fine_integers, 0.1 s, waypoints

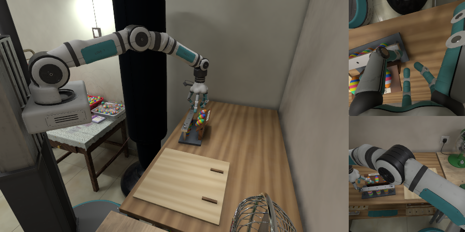R 771 120 114, -1 0 -100, 93 -37 -1, 38, tips 0 -29 147, 112 -36 129, 16 21 147, -16 21 146, -108 -35 133. Camera 169 -811 612, 38 80 -46, 90 -43 1
77146,11986,11426,-25965,-17587,61,3819,0,-2883,14721,11216,-3632,12929,1552,2116,14665,-1565,2103,14640,-10817,-3505,13344

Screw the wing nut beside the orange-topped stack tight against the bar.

77595,11070,11400,-25910,-17714,32,3706,0,-2701,14624,11156,-3656,13018,1512,2083,14672,-1565,2120,14636,-11206,-3656,12958
